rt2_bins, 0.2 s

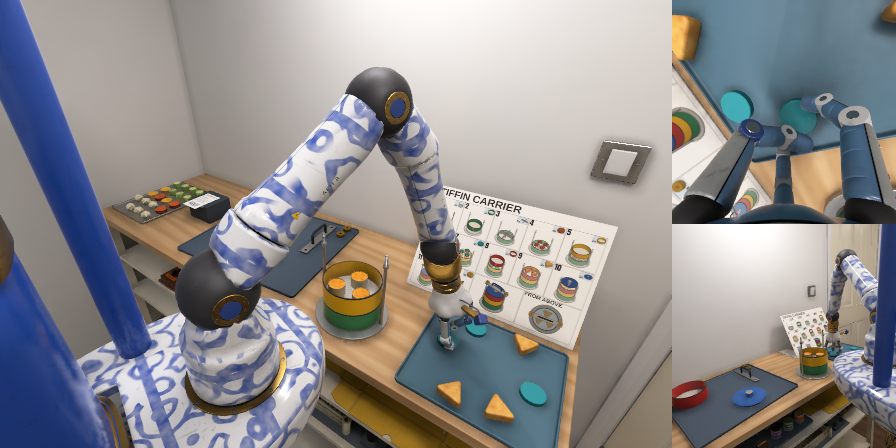R 526 -125 36, 22 -19 -96, -70 65 -29, 40, tips 0 23 115, 26 14 147, -27 14 147. Base. Camera -42 -384 648, 55 68 -50, 78 -63 0

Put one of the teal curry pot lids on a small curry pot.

0 127 131 154 128 128 132 211 128 128 128 128 128 128 128 128 128 128 128 128
